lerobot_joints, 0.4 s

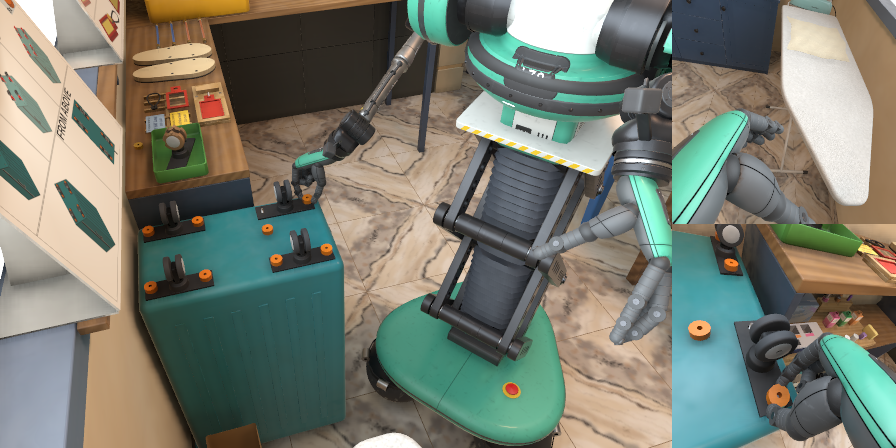R joints -56 24 15 125 -16 -56 107, 198 -438 733, 25 5 -97, 21 -98 0, 11, tips 15 26 124, 16 60 125, 6 44 71, -10 40 63, -21 39 57. L joints 70 65 -57 135 -136 96 -34, 483 210 1110, 59 -40 -70, -36 -91 21, 96, tips 15 12 123, 21 -106 124, 4 -106 125, -13 -107 122, -28 -104 102. Torso joints 300. Base. Camera 944 232 1568, -58 -45 -68, -60 80 -2
{"right_j1.pos": -55.5, "right_j2.pos": 24.1, "right_j3.pos": 15.1, "right_j4.pos": 125.3, "right_j5.pos": -15.8, "right_j6.pos": -55.8, "right_j7.pos": 106.7, "right_grip.pos": 11, "right_thumb_x.pos": 14.7, "right_thumb_y.pos": 26.4, "right_thumb_z.pos": 124.0, "right_index_x.pos": 16.3, "right_index_y.pos": 60.1, "right_index_z.pos": 125.2, "right_middle_x.pos": 6.3, "right_middle_y.pos": 43.8, "right_middle_z.pos": 70.5, "right_ring_x.pos": -9.6, "right_ring_y.pos": 40.1, "right_ring_z.pos": 62.5, "right_little_x.pos": -20.7, "right_little_y.pos": 39.3, "right_little_z.pos": 56.6, "left_j1.pos": 70.0, "left_j2.pos": 65.5, "left_j3.pos": -57.4, "left_j4.pos": 135.2, "left_j5.pos": -136.3, "left_j6.pos": 96.5, "left_j7.pos": -34.4, "left_grip.pos": 100, "left_thumb_x.pos": 15.1, "left_thumb_y.pos": 12.0, "left_thumb_z.pos": 123.1, "left_index_x.pos": 21.1, "left_index_y.pos": -105.6, "left_index_z.pos": 124.2, "left_middle_x.pos": 4.0, "left_middle_y.pos": -106.2, "left_middle_z.pos": 125.3, "left_ring_x.pos": -12.6, "left_ring_y.pos": -106.9, "left_ring_z.pos": 121.5, "left_little_x.pos": -28.1, "left_little_y.pos": -104.4, "left_little_z.pos": 102.2, "t1.pos": 299.6, "forward.pos": 0.0, "left.pos": 0.0, "turn_left.pos": 0.0}

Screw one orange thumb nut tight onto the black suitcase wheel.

{"right_j1.pos": -28.8, "right_j2.pos": 10.8, "right_j3.pos": 11.5, "right_j4.pos": 118.0, "right_j5.pos": -22.3, "right_j6.pos": -100.3, "right_j7.pos": 131.9, "right_grip.pos": 0, "right_thumb_x.pos": 16.1, "right_thumb_y.pos": 38.8, "right_thumb_z.pos": 121.1, "right_index_x.pos": 18.1, "right_index_y.pos": 46.5, "right_index_z.pos": 120.5, "right_middle_x.pos": 6.4, "right_middle_y.pos": 43.9, "right_middle_z.pos": 66.5, "right_ring_x.pos": -9.6, "right_ring_y.pos": 40.1, "right_ring_z.pos": 58.6, "right_little_x.pos": -20.7, "right_little_y.pos": 39.8, "right_little_z.pos": 53.6, "left_j1.pos": 70.2, "left_j2.pos": 65.4, "left_j3.pos": -57.3, "left_j4.pos": 135.2, "left_j5.pos": -136.1, "left_j6.pos": 96.7, "left_j7.pos": -34.4, "left_grip.pos": 100, "left_thumb_x.pos": 15.1, "left_thumb_y.pos": 12.0, "left_thumb_z.pos": 123.1, "left_index_x.pos": 21.1, "left_index_y.pos": -105.6, "left_index_z.pos": 124.2, "left_middle_x.pos": 4.0, "left_middle_y.pos": -106.2, "left_middle_z.pos": 125.3, "left_ring_x.pos": -12.6, "left_ring_y.pos": -106.9, "left_ring_z.pos": 121.5, "left_little_x.pos": -28.1, "left_little_y.pos": -104.4, "left_little_z.pos": 102.2, "t1.pos": 298.5, "forward.pos": 0.0, "left.pos": 0.0, "turn_left.pos": 0.0}
